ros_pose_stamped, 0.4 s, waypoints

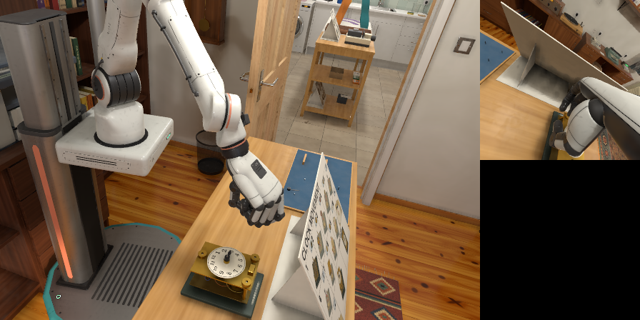R 526 -280 959, -12 4 -99, 93 -35 -13, 12, tips 24 42 154, 25 91 157, 9 62 105, -14 57 94, -30 55 85. Base. Camera 521 -917 1537, -5 84 -54, 99 13 10
pose: {position: {x: 0.5263, y: -0.2802, z: 0.9588}, orientation: {x: -0.821, y: -0.568, z: 0.038, w: 0.054}}
gripper: {position: 0.0125}
thumb: {thumb_x: 0.0244, thumb_y: 0.0423, thumb_z: 0.1544}
index: {index_x: 0.0248, index_y: 0.0905, index_z: 0.1565}
middle: {middle_x: 0.0091, middle_y: 0.0617, middle_z: 0.1051}
ring: {ring_x: -0.0140, ring_y: 0.0575, ring_z: 0.0937}
little: {little_x: -0.0305, little_y: 0.0554, little_z: 0.0847}
base: {forward: 0.0000, left: 0.0000, turn_left: 0.000}

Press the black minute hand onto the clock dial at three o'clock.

pose: {position: {x: 0.5639, y: -0.1765, z: 0.9604}, orientation: {x: -0.926, y: -0.362, z: 0.040, w: 0.100}}
gripper: {position: 0.0118}
thumb: {thumb_x: 0.0245, thumb_y: 0.0424, thumb_z: 0.1544}
index: {index_x: 0.0249, index_y: 0.0898, index_z: 0.1564}
middle: {middle_x: 0.0091, middle_y: 0.0620, middle_z: 0.1050}
ring: {ring_x: -0.0141, ring_y: 0.0575, ring_z: 0.0932}
little: {little_x: -0.0299, little_y: 0.0556, little_z: 0.0841}
